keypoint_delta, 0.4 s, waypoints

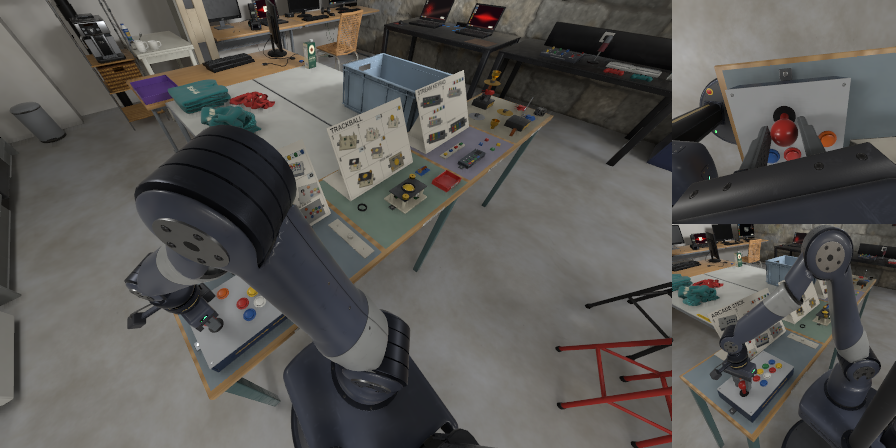R -315 609 202, 1 100 0, -79 1 61, 40. Camera 711, 0 76 64, 100 0 0

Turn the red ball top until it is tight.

R500500500489501508510501492
